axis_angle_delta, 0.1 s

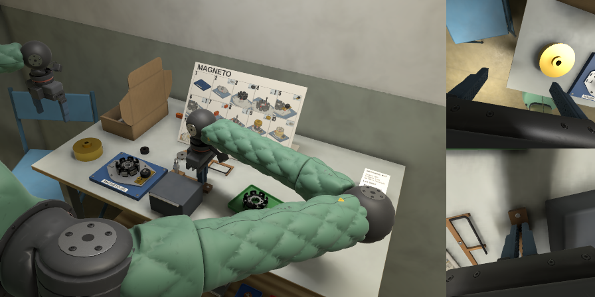R 650 -113 36, -1 0 -100, -100 4 1, 7. L 603 436 150, 0 0 -100, 0 -100 0, 110. Base. Camera -133 -546 818, 73 34 -59, 43 -90 2

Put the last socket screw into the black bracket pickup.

right position: 0.0 0.0 1.6; gripper: 0.0
left position: 0.0 0.0 0.0; rotation: 0.69 -0.72 -0.02 0.1
